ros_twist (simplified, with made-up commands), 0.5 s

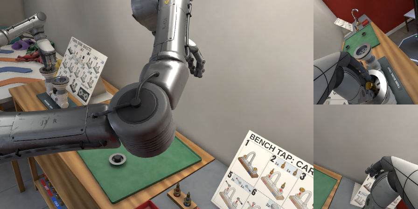R 668 -140 489, 0 0 -100, 100 0 0, 104, tips 9 -10 133, 25 112 135, 7 113 135, -11 113 131. L 407 748 192, 0 -1 -100, -34 94 0, 22, tips 15 -32 135, 26 -70 135, 7 -69 135, -11 -44 71. Base. Camera 239 -785 843, 42 75 -51, 88 -46 5

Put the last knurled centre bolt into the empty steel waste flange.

right_twist: {linear: {x: 0.000, y: 0.000, z: 0.000}, angular: {x: 0.00, y: 0.00, z: 0.00}}
right_gripper: {position: 0.104}
right_thumb: {thumb_x: 0.000, thumb_y: 0.000, thumb_z: 0.000}
right_index: {index_x: 0.000, index_y: 0.000, index_z: 0.000}
right_middle: {middle_x: 0.000, middle_y: 0.000, middle_z: 0.000}
right_ring: {ring_x: 0.000, ring_y: 0.000, ring_z: 0.000}
left_twist: {linear: {x: 0.089, y: -0.040, z: 0.091}, angular: {x: 0.00, y: -0.01, z: 0.20}}
left_gripper: {position: 0.029}
left_thumb: {thumb_x: -0.002, thumb_y: 0.006, thumb_z: 0.000}
left_index: {index_x: 0.000, index_y: -0.008, index_z: 0.000}
left_middle: {middle_x: 0.001, middle_y: 0.001, middle_z: -0.004}
left_ring: {ring_x: 0.000, ring_y: 0.000, ring_z: 0.000}
cmd_vel: {linear: {x: 0.000, y: 0.000}, angular: {z: 0.000}}
